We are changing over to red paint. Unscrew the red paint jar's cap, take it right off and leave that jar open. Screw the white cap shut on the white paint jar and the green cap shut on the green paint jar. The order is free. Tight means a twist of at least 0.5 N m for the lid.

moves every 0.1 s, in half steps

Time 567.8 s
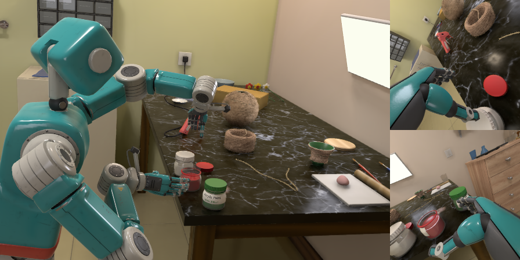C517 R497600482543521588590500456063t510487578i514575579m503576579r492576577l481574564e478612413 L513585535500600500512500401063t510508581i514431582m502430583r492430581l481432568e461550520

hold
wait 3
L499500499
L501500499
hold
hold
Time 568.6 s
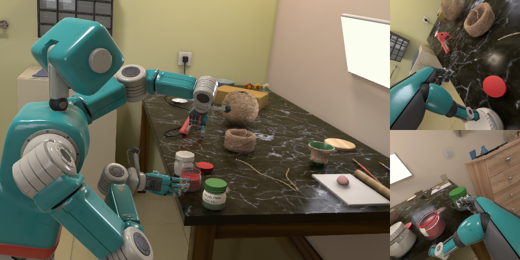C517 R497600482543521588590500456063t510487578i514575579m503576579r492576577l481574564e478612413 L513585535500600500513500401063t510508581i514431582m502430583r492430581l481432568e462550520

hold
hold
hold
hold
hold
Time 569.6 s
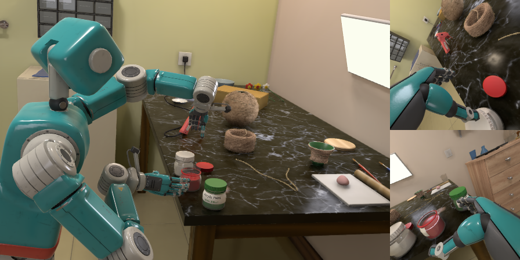C517 R497600482543521588590500456063t510487578i514575579m503576579r492576577l481574564e478612413 L513585535500600500513500401063t510508581i514431582m502430583r492430581l481432568e462550520

done
